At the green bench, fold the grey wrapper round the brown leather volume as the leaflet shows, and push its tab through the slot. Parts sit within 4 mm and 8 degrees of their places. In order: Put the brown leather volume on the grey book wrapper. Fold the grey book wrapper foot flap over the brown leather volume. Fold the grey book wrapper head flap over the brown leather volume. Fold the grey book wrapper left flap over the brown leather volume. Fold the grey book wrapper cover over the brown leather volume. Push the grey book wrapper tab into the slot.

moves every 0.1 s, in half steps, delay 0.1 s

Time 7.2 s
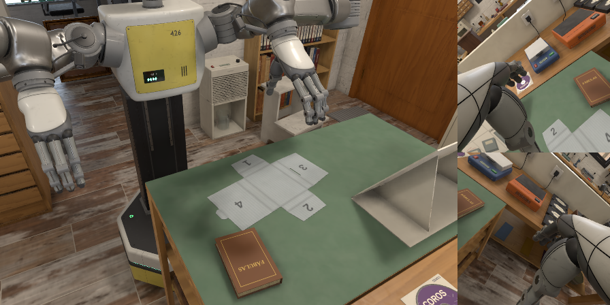C536 R424597370500600500547500412104t509490633i525612635m507613635r489613631e331576408 L532584407500600500453500588104t506532623i525359614m507363618r489362615e581550494

Lr500496495
Lt500501498i500500499r500496496
hold
Lt500501499
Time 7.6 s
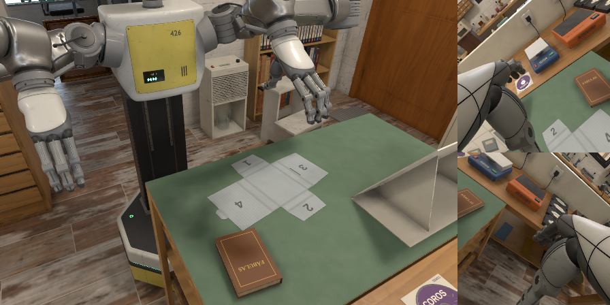C536 R424597370500600500547500412104t509490633i525612635m507613635r489613631e331576408 L532584407500600500453500588104t506539615i525358612m507357612r488357608e581550494

Ri499500500m500496500
Ri497500500m499475496r499483501
Ri494500500m499446477r499454491
Ri493500499m500443458r500434460
Rm501464454r501449443
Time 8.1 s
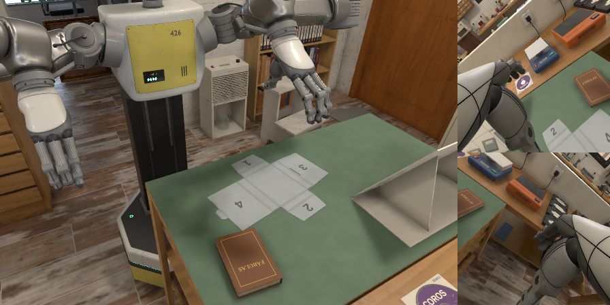C536 R424597370500600500547500412092t509490633i522612635m506585630r488593632e331576408 L532584407500600500453500588104t506539615i525358612m507357612r488357608e581550494

Rm501486471r502478451
Rr501497476
Rm500498493
hold
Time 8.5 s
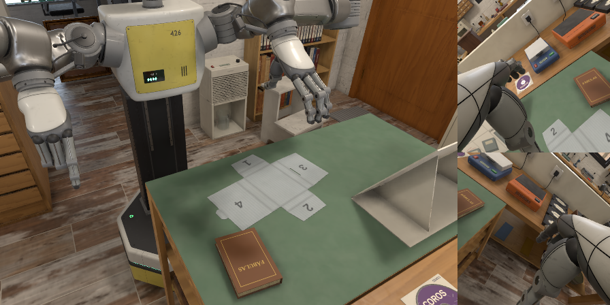C536 R424597370500600500547500412074t509490633i517612634m506548585r489543573e331576408 L532584407500600500453500588104t506539615i525358612m507357612r488357608e581550494

hold
hold
hold
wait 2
R510504514t500502501i499497501 L494516487500516500500t500500499i500502502m500502502r500502502
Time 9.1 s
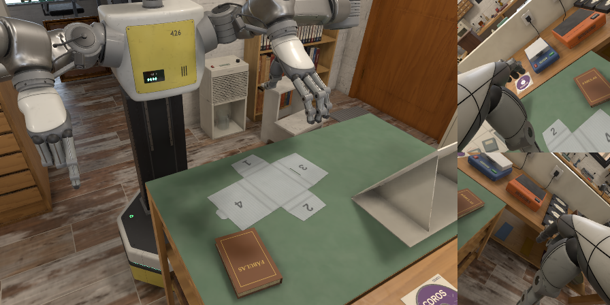C536 R424597370500600500547500412073t509490633i517612634m507547580r489543572e331576408 L532584407500600500453500588104t506539615i525358612m507357612r488357608e581550494

R522510525498500499500t500504501i499495502 L486534473500532500500t500497501i500505505m500505505r500505505
R528514529i499493502 L483544465500540500500t500497502
R528514529496500499500t500511502i500487502m500500499r500501498 L485544465498540501500t501495503i500505505m500506505r500506505
R528514531t500500499i500497500m500501500r500500499 L483544465498540501500t500495505i500505505m500505505r500505505
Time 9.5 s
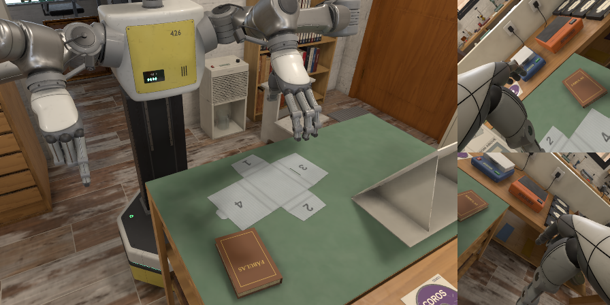C536 R428600374501600499547499412067t509493634i516606636m507547580r489543572e333577406 L530591401500600501472499596104t506536617i525362616m507362617r488361613e581555493

R528514531497500497500t500501499i500499499m500500501 L483544465498540501500t500495506i500506505m500506505r500506505
R528512529497500497500t500502499i500501499m500500501r500500501 L483542465498540501500t501492507i500508506m500508506r500508507
R526514530t500502499i500497499 L483544465498540501500i500506505m500506505r500506505
R526514530498500499500t501504500i500496500 L483542465498540501500m500504504r500505504
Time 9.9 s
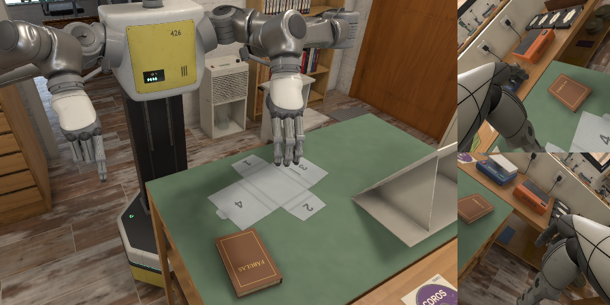C536 R434603380502600496547496412060t510498634i516602636m506547581r489543571e337579403 L526600393501600501500499600104t507529624i525370623m507370623r489369620e580562489

R528514531498500499500t500504500i500496500 L483544465499538502500i500504503m500504503r500505504
R528514531496500499500t501505500i500496500 L483542463499538502500i500505504m500505504r500505503
R528514529t501504500i500496499 L483544465498540501500t500499500m500504503e484522474
R526514530498500499500t501504500i500496498 L481542466498540501500
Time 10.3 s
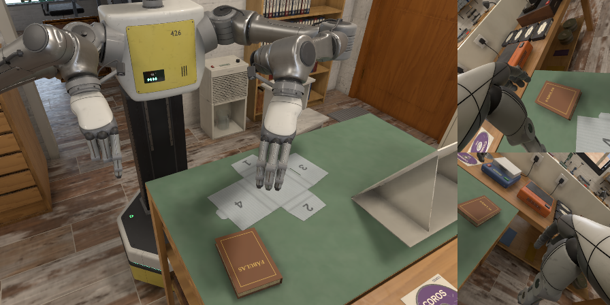C536 R439606386503600494547494412052t511503634i516596635m506547581r489544571e342582400 L523609385500600501528499596104t507526626i525375627m507375628r489375624e578568485

R526514530498498499500t501504499i500496497 L483540465498540501500
R528512529497498497500t501504498i500496496 L483542463498540501500
R528514531498500499500t501505497i500496496 L483544465498540501500t500498500
R528514529498500499500t501505495i500497497 L483542465498538501500t500499500i500502500m500501500
